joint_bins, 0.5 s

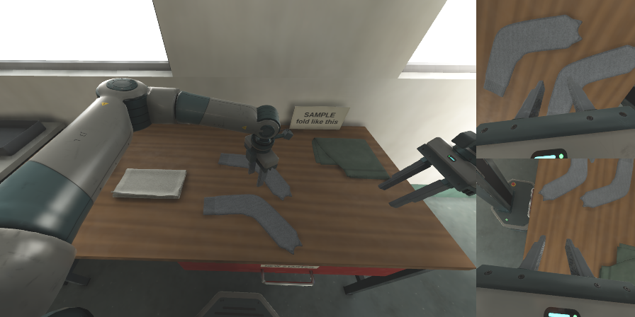R joints 94 89 -91 120 -67 80 -60, 420 -417 1020, 0 42 -91, 100 0 0, 46. L joints 91 9 -101 99 -94 81 30, 550 -52 916, 6 4 -100, -87 -49 -7, 52. Torso joints 722. Base. Head 2 46. Camera 135 -2 1448, 69 3 -72, 4 -100 0

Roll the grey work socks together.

128 128 128 128 128 128 129 92 128 128 128 128 128 128 128 104 128 125 55 129 128 128
